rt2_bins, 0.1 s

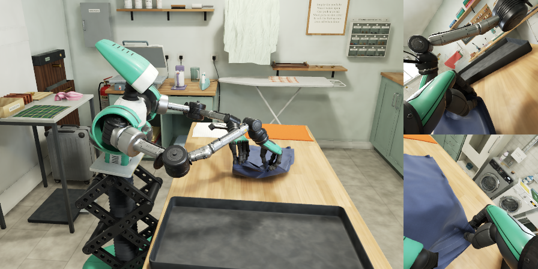R 674 -138 240, -6 3 -100, 96 28 -5, 2, tips 16 33 124, 21 50 126, 4 50 125, -12 47 121, -28 50 110. L 537 -123 245, 10 -48 -87, -17 86 -49, 2, tips 12 -30 124, 21 -48 125, 2 -48 126, -12 -48 121, -28 -49 109. Base. Camera 506 -1431 879, -8 93 -37, 100 9 0

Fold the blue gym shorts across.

0 128 135 133 128 128 131 255 128 128 128 128 128 128 128 128 128 128 128 128 128 128 128 128 135 132 126 127 128 255 128 128 128 128 128 128 128 128 128 128 128 128 128 128 128 128 128 128
